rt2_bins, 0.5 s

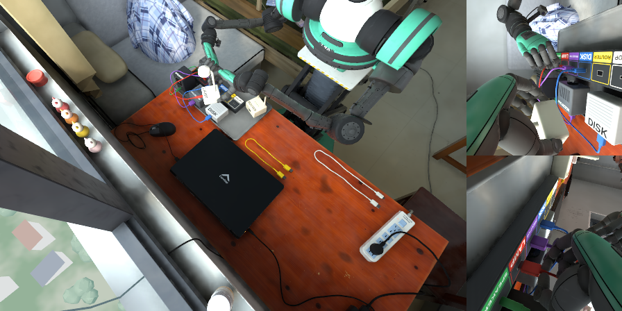R 440 -373 67, 87 3 -49, -4 100 0, 0, tips 18 38 105, 20 53 107, 6 44 63, -10 42 56, -22 42 51. L 486 -203 147, 55 -39 -74, 53 84 -5, 55, tips 16 -13 124, 21 -83 125, 4 -83 125, -13 -79 122, -27 -78 109. Base. Camera 838 285 878, -26 -32 -91, -72 69 -3

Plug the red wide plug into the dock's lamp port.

0 127 128 124 128 128 128 255 128 128 128 128 128 128 128 128 128 128 128 128 128 128 128 128 128 128 128 128 128 149 128 128 128 128 128 128 128 128 128 128 128 128 128 128 128 128 128 128
